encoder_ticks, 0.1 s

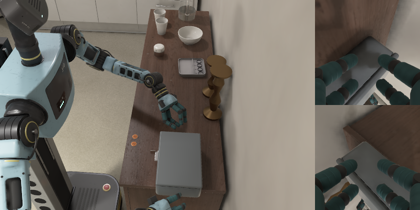R joints 12 61 -31 97 -74 33 -27, 532 -245 76, 56 64 -53, -69 0 -73, 23, tips 19 -20 131, 19 20 131, -19 20 131, -19 -20 131. L joints 10 37 -25 104 -116 42 -1, 534 118 75, 56 -64 -53, 69 0 73, 24, tips 18 20 131, 19 -20 131, -19 -20 131, -19 20 131. Torso joints 718. Camera 498 -719 1052, -5 69 -72, 100 7 0
2182,2742,1699,3151,1210,2418,1740,23,19,-20,131,19,20,131,-19,20,131,-19,-20,131,2157,2466,1760,3229,728,2523,2041,24,18,20,131,19,-20,131,-19,-20,131,-19,20,131,718

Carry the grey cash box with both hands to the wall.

2203,2682,1663,3107,1173,2405,1730,24,19,-20,131,19,20,131,-19,20,131,-19,-20,131,2170,2422,1727,3170,708,2493,2015,24,19,20,131,19,-20,131,-19,-20,131,-19,20,131,718
